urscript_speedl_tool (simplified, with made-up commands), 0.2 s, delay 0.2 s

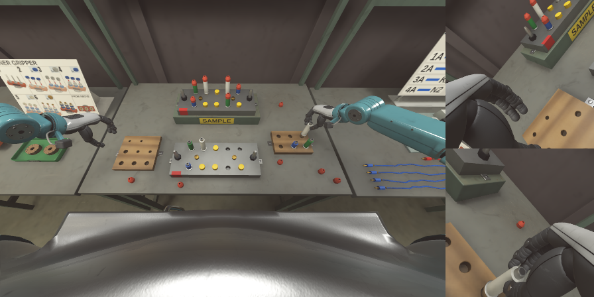R 395 525 426, 0 100 0, -17 0 99, 14, tips 15 33 123, 24 62 125, 7 62 125. L -421 444 304, 0 100 0, -23 0 -97, 45, tips 15 -16 124, 24 -77 125, 7 -77 125. Base. Head 0 60. Camera 635, 0 87 50, 100 0 0

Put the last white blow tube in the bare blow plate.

right: speedl(in_tool([0.225, -0.002, -0.034, 0.04, 0.01, -0.22]), a=5)
right: rq_move(254)
right: set_thumb([0.000, 0.000, 0.000])
right: set_index([0.000, 0.000, 0.000])
right: set_middle([0.000, 0.000, 0.000])
left: speedl(in_tool([0.000, 0.000, 0.000, 0.00, 0.00, 0.00]), a=5)
left: rq_move(136)
left: set_thumb([0.000, 0.000, 0.000])
left: set_index([0.000, 0.000, 0.000])
left: set_middle([0.000, 0.000, 0.000])
set_base([0.000, 0.000, 0.00])
set_head([0.00, 0.00])
